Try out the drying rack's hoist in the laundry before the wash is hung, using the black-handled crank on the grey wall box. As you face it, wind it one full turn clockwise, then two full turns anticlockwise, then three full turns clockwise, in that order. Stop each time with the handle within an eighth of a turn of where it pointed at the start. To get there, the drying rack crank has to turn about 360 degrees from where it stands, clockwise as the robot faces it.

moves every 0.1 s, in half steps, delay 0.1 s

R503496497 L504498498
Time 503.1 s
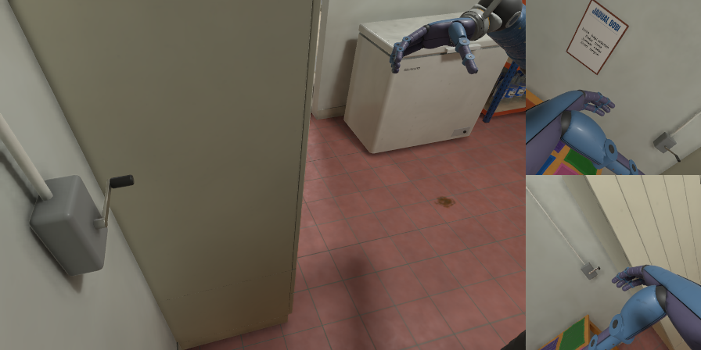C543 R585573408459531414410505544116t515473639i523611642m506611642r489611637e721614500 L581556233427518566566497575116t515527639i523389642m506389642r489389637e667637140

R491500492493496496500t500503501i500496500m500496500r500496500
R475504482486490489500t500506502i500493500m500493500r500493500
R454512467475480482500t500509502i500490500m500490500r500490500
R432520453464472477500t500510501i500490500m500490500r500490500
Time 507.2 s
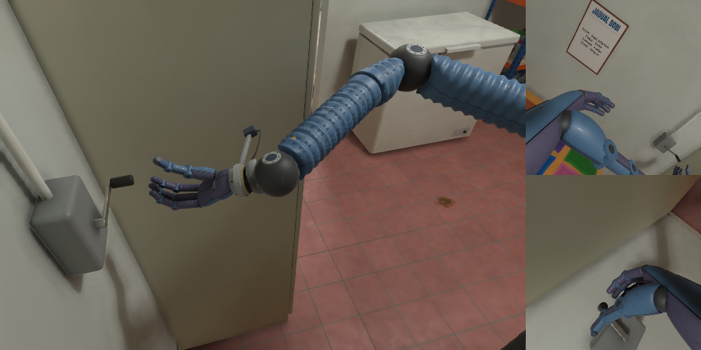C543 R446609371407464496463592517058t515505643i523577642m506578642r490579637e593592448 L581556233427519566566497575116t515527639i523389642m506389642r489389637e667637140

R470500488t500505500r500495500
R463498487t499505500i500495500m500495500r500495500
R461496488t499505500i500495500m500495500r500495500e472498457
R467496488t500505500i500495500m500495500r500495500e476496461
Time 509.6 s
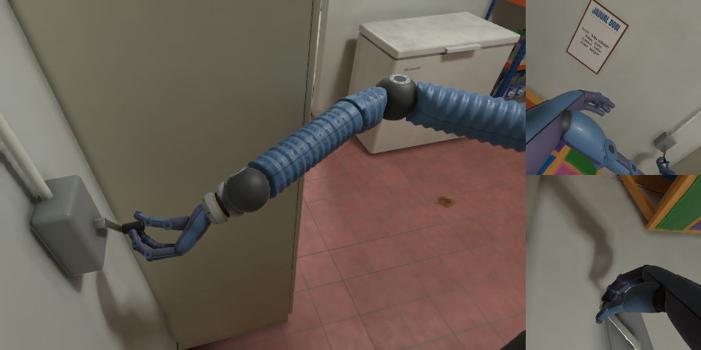C543 R436633354402502518487561422020t515523645i524555641m506562643r490554637e584608438 L581556233427519566566497575116t515527639i523389642m506389642r489389637e667637140

R524490396390500474500 L503496497
R522468400392500475500m499485493
R520448406395500478500
R517430417396500479500
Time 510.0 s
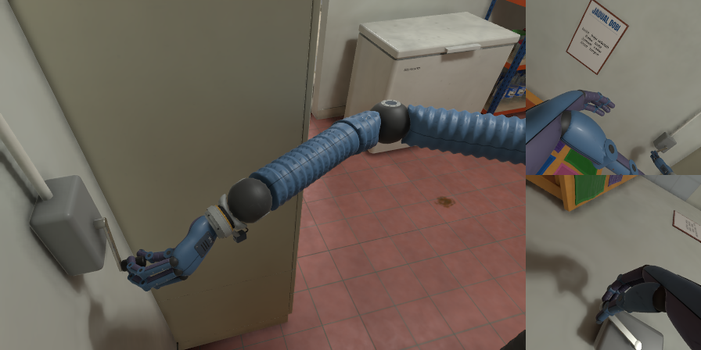C543 R441634334405532504492487401020t515523645i524555641m506562643r490554637e584624436 L581556233427519566566497575116t515527639i523389642m506389642r489389637e667637140

R512420435399500479500
R507412455400500478500e499624417 L504498498
R503406470400502478500e500616404
R498400487397502478500e499606390
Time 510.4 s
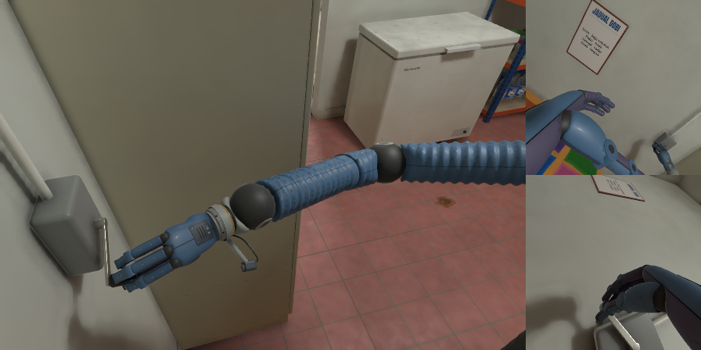C543 R444620321412541475484425436020t515523645i524555641m506561642r490554637e584650424 L581556233427519566566497575116t515527639i523389642m506389642r489389637e667637140

R494394503393502476500e502600370
R489398526392502475500e504590353
R483406547390504474500e504572344
R481420559396504476500e505552334 L503498500
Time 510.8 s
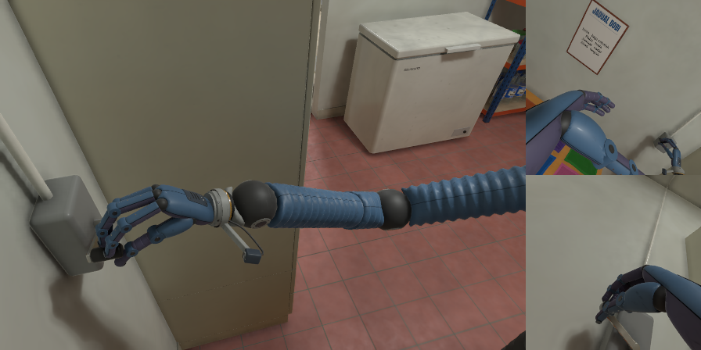C543 R444602320418529450469405497020t515523645i524555641m506561642r490554637e585672400 L581556233427519566566497575116t515527639i523389642m506389642r489389637e667637140

R479440566406504477500e506532333
R481458564417502480500e507512347
R481470561430502484500e506496363
R481480564437502485500e504484367
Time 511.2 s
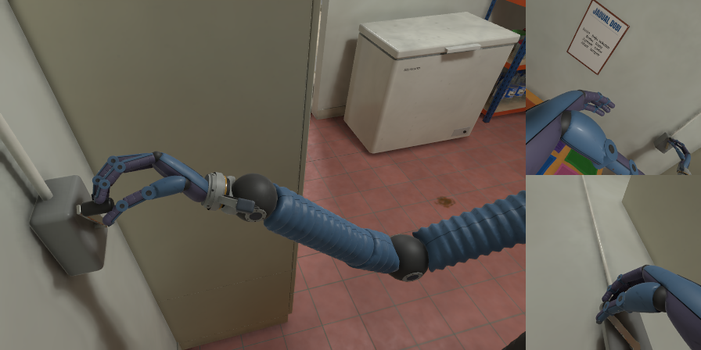C543 R441588332420500439453437562020t514523645i524554641m506561642r490554637e587681368 L581556232427518566566497575116t515527639i523389642m506389642r489389637e667637140

R481488564436502484500e504472370
R479498569429502482500e504466391
R478508576422502478500e500462418
R476524581412502477500e498464438
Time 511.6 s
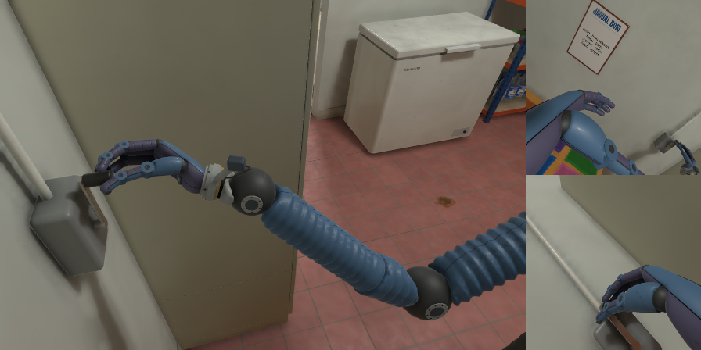C543 R438585344419480445448480583020t514523645i524555641m506561642r490554637e589677343 L581556232427518566566497575116t515527639i523389642m506389642r489389637e666637140

R476544584402502473500e497470453
R477562577396500471500e495482479
R481578564393500471500e496500507
R485586549399500473500e498514528 L499496504
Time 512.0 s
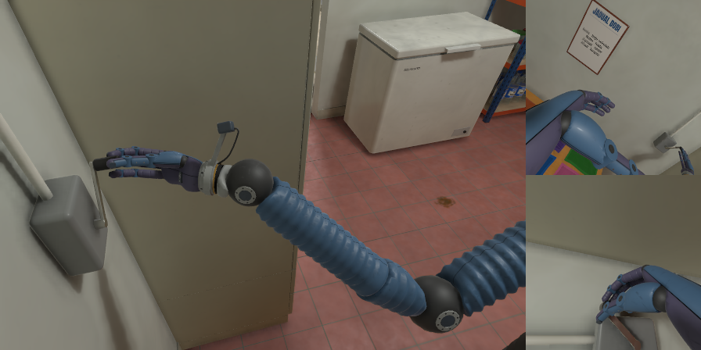C543 R435591359415463464450541576020t514523645i524555641m506562642r490554637e588672333 L581556232427518566566497575116t515527639i523389642m506389642r489389637e666637140

R490586529409500475500e498518537
R493574513424500478500e500518535
R497556503446500485500e501514528
R499536499467498491500e501512523
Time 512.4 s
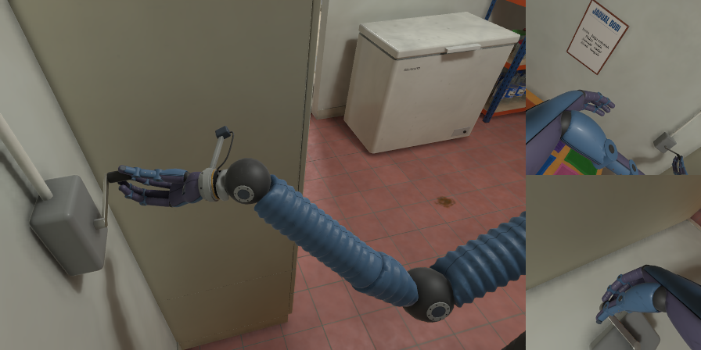C543 R433607367408462493462588527020t515523645i524555641m506561642r490554637e588675340 L581556233427518566566497575116t515527639i523389642m506389642r489389637e666637140

R499520499484498496500i496480490m500486494e501512523
R499512499e501510520
R499506499e500506511
R499504499
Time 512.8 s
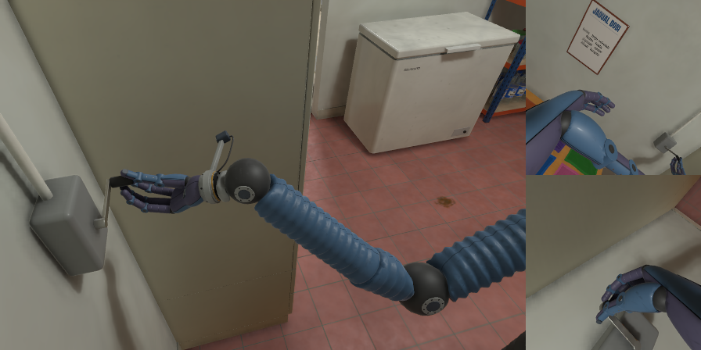C543 R433610368407464496464592517020t515523645i525554641m506562642r490554637e588676344 L581556232427518566566497575116t515527639i523389642m506389642r489389637e666637140

hold
hold
R497488497516500507500
R497466497534500513500
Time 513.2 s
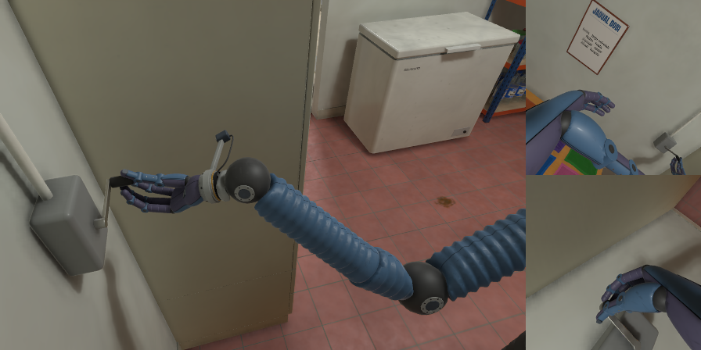C543 R433610367407464496464591519019t515524645i525554641m506562642r490554637e588676345 L581556232427518566566497575116t515527639i523389642m506389642r489389637e666637140

R500434489557498521500t503545492m500483494e492508558
R502410477579496527500e488504582
R506410459594496531500i494478489m500480493e489502597
R511416442604496532500e489496608
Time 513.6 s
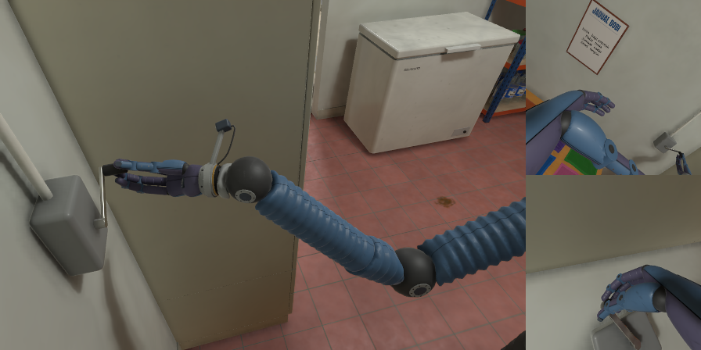C543 R434597364412459476453568557018t514527645i526555641m506566643r490554637e587679356 L581556233427519566566497575116t515527639i523389642m506389642r489389637e666637140

R513434427608498531500e489490614
R516450416608496531500t506542492m500478492e489480616
R518470407608494531500e491470615
R518488405610494529500e491456615
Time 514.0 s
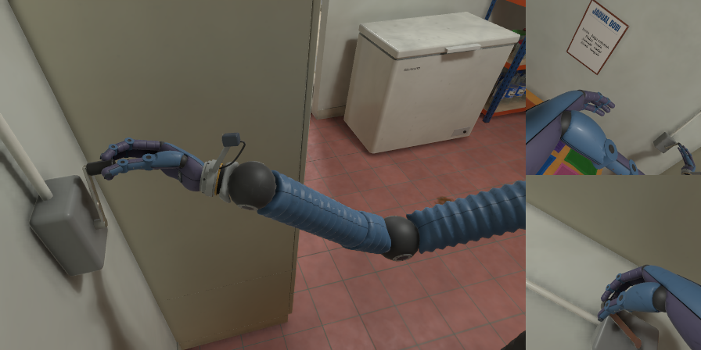C543 R438586347419475448446497584018t514528645i526554641m506566643r490554637e585677380 L581556233427519566566497575116t515527639i523389642m506389642r489389637e666637140

R518510405610494529500e491444615
R516530408611494528500e489432614
R514548415611494528500e489416611
R510564428611494528500e492402605
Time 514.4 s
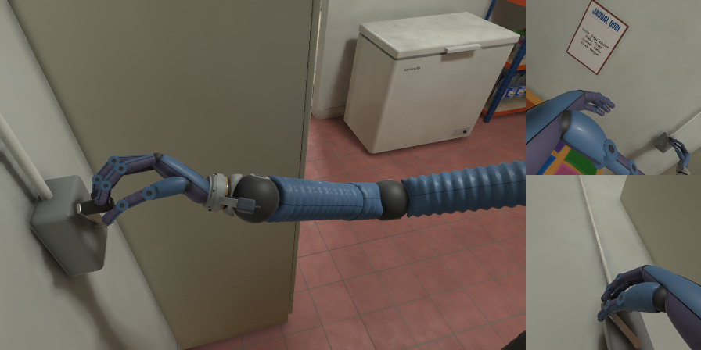C543 R443591328420507440454428552018t514528645i526554641m506566643r490554637e584667404 L581556233427519566566497575116t515527639i523389642m506389642r489389637e667637140

R507578446611494525500t507542492i493480490m499478492
R503588459611496522500
R497594480610498521500
R490596502607498521500e493368554
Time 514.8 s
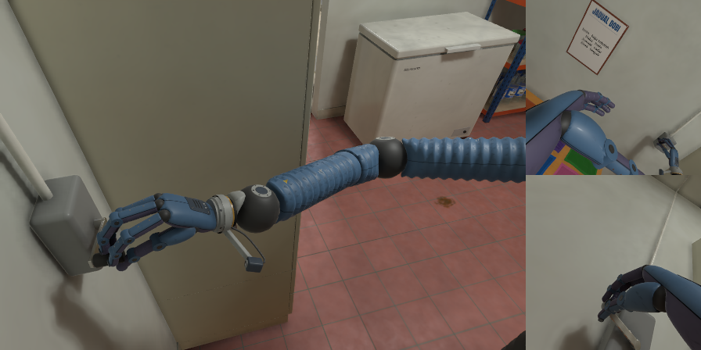C543 R445608319416534458471406481018t513527645i523555641m505566643r490554637e583646424 L581556233427518566566497575116t515527639i523389642m506389642r489389637e667637140

R486590520602498519500e495378537 L501498499
R483584536597500517500e497382524
R480568547591500517500e496370513
R478558559588502517500t505544492i496480491m501481494e496364502
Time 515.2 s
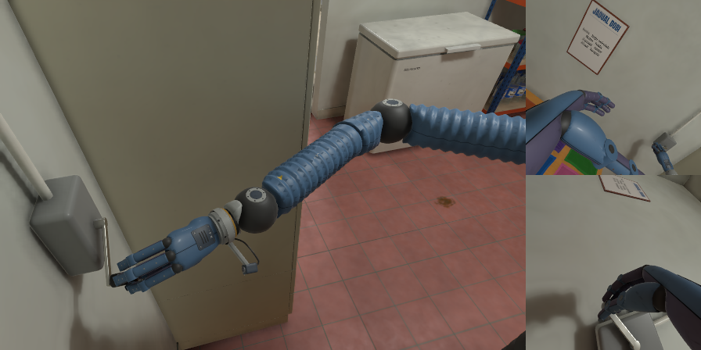C543 R444624322410540483484434427018t513527645i523555641m505566643r490554637e583623434 L581556232427518566566497575116t515527639i523389642m506389642r489389637e667637140

R474546569588504517500e497366492 Le504502498
R473534576587506516500e498370479
R473520576580506515500e498380470
R474506569570506513500e497384459
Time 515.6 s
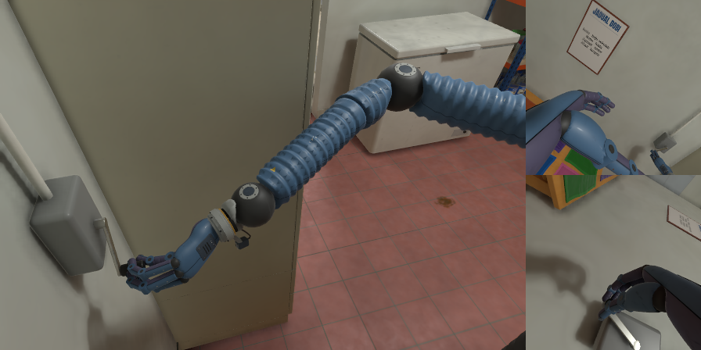C543 R441635337404527508491497400017t512529645i523555642m505567643r490554637e583599435 L581557232427519566566497575116t515527639i523389642m506389642r489389637e667637140

R478492556560506512500
R480488553551506513500 L503502503
R479482552551506513500
R479474554560506515500e497432451 L501496501
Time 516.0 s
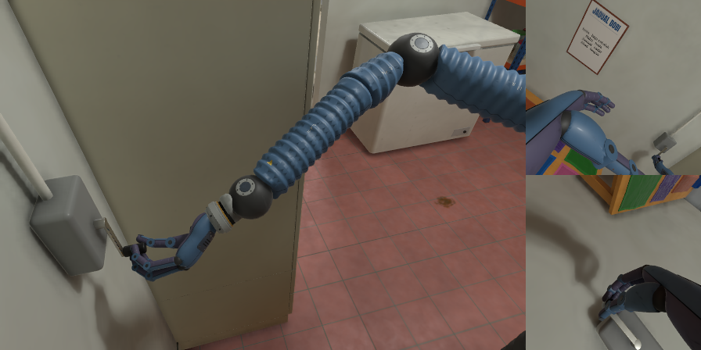C543 R438635348402512516489537408017t512530645i524556642m506568643r490554637e585579430 L581556233427519566566497575116t515527639i523389642m506389642r489389637e667637140

R478462562573506519500e497442453
R477450566583506523500e496454458
R476432563596506527500e497466465
R479416554601506529500e496484477
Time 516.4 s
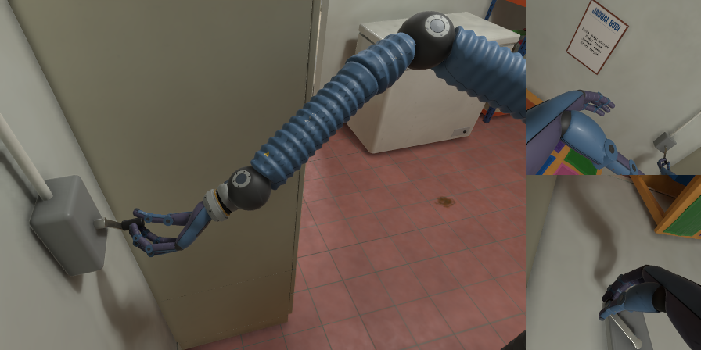C543 R435628361402488517481579442017t512530645i524556642m506568644r490554637e586566425 L581556233427519566566497575116t515527639i523389642m506389642r489389637e667637140

R484414537597504528500e493504490 L503498500
R489418520584504524500e492520500
R492434506561504519500e490524499
R494452497540502516500e490522496
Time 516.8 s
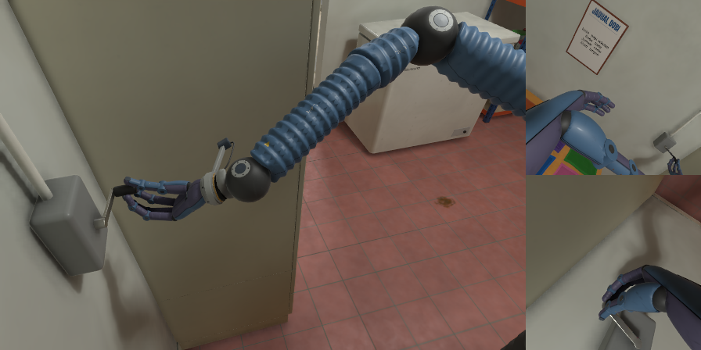C543 R433613368406466501466594502017t512530645i524556642m506568644r490554637e587564425 L581556233427519566566497575116t515527639i523389642m506389642r489389637e667637140

R494468495522502512500e487520490
R496482493e490514488
R496486493
hold
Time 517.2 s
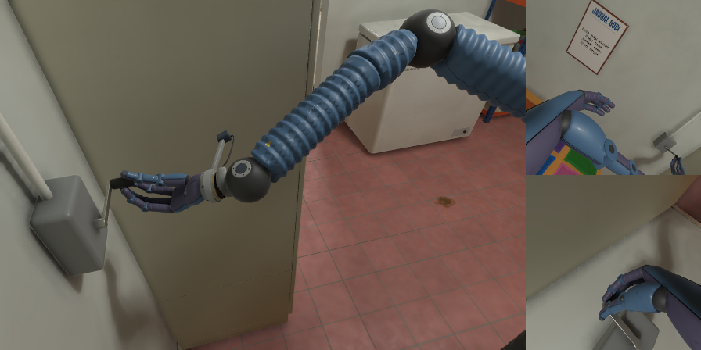C543 R433609368407463497463592515017t512530645i524556642m506568644r490554637e587566426 L581556233427519566566497575116t515527639i523389642m506389642r489389637e667637140

R496488493t504532495i497484493m500484495
R496496493499500501500t501511499i499494498m500494499e488518492
R496504493496500499500t500499500i500501500m500500501e487526496
R497506492489500500500m500501500r500501500e487542507 L503498497
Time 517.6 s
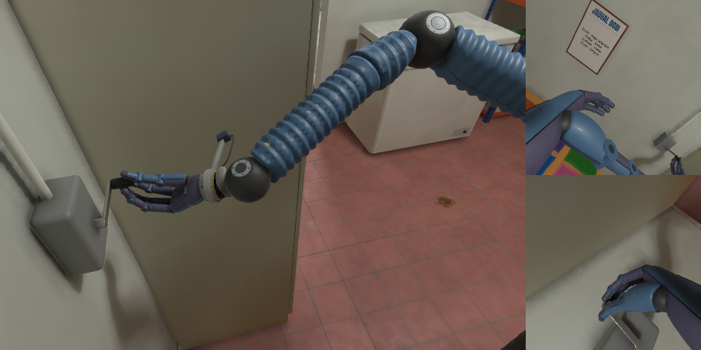C543 R433610368407464497464592515019t512528645i524556642m506567643r490554637e587567426 L581556233427519566566497575116t515527639i523389642m506389642r489389637e666637140

R497504492479500502500t500502500i499502500m500503500r500502500e491556519
R500504492459498503500t500503500i499501500r500502500e491586536
R501502493439500503500t499502501i499503500m500504500r500504500e496594540
R503498494417500504500t499496500i499508499m500506499r500508500 L503496500
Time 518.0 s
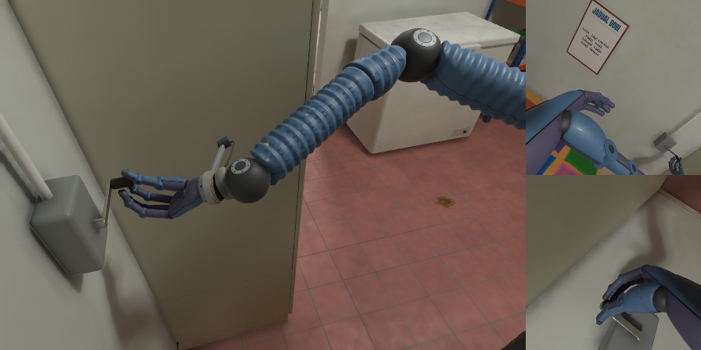C543 R433611367407464506463593493028t513521645i524559642m506570644r490556637e586578432 L581556233427519566566497575116t515527639i523389642m506389642r489389637e667637140

R505496491398500503500t501495500i499511500m500504499r500512500
R504494493390500503500t502494499i500508500m500500499
R505490494387500504500t503495499i500502501m500497500 L506496500
R506488497387500504500t502498499i500499500m500497500
